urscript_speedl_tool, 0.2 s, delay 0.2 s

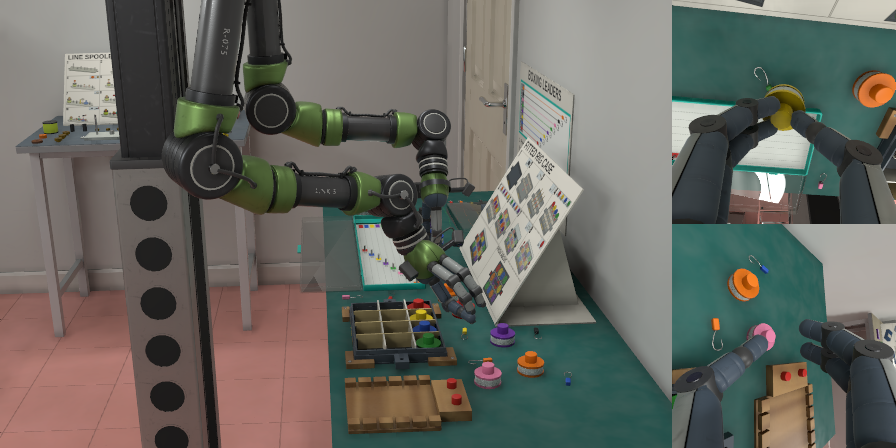R 209 611 1361, 60 54 -60, 6 -77 -63, 28, tips 0 -23 145, 12 22 147, -12 22 146. L 190 637 1766, 0 100 1, 2 1 -100, 9, tips 0 14 144, 12 -12 146, -12 -12 147. Base. Camera 721, -1 32 95, 100 3 0

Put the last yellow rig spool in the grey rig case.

speedl(in_tool([0.018, 0.033, 0.031, 0.12, -0.68, 0.97]), a=5) # right
rq_move(198) # right
set_thumb([0.000, 0.000, 0.000]) # right
set_index([0.000, 0.000, 0.000]) # right
set_middle([0.000, 0.000, 0.000]) # right
speedl(in_tool([-0.077, 0.267, -0.022, 0.00, 0.00, 0.00]), a=5) # left
rq_move(255) # left
set_thumb([0.000, 0.000, 0.000]) # left
set_index([0.000, 0.000, 0.000]) # left
set_middle([0.000, 0.000, 0.000]) # left
set_base([0.000, 0.000, 0.00])
